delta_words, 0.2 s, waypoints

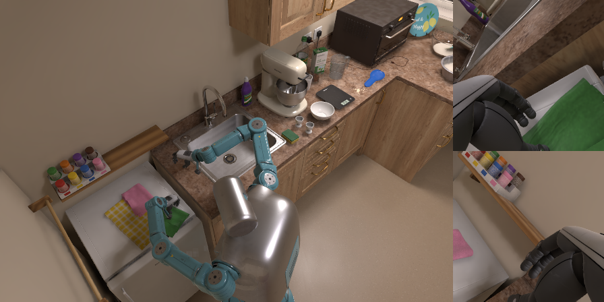R -331 1327 1087, -38 91 17, -82 -42 38, 36, tips 15 22 125, 21 72 126, 4 72 126. L -386 1528 937, -7 100 6, -47 2 -88, 38, tips 15 -20 125, 21 -74 125, 4 -73 126. Base. Camera 2399, -5 75 66, 100 6 0

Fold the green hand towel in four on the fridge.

R right 0 close 1t500500500i500500500m500500500 L down 2 open 1t500500500i499500501m500501500 B500500500
